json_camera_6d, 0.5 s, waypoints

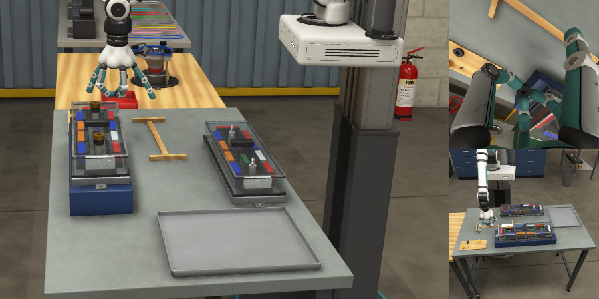R -305 -152 2124, -6 94 35, -18 34 -92, 20, tips 0 -18 132, 94 -31 143, 10 14 132, -11 15 132, -93 -30 144. Base. Camera 1583, 5 -94 -35
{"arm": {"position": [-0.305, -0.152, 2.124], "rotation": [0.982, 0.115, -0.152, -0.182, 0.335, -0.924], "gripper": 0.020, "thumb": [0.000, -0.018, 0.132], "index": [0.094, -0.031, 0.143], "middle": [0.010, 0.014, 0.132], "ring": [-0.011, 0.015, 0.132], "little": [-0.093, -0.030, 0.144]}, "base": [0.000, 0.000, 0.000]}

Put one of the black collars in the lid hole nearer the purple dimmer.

{"arm": {"position": [-0.154, -0.136, 2.083], "rotation": [0.998, 0.061, -0.028, -0.047, 0.344, -0.938], "gripper": 0.006, "thumb": [0.000, -0.016, 0.131], "index": [0.089, -0.029, 0.146], "middle": [0.010, 0.014, 0.131], "ring": [-0.010, 0.011, 0.130], "little": [-0.090, -0.029, 0.145]}, "base": [0.000, 0.000, 0.000]}
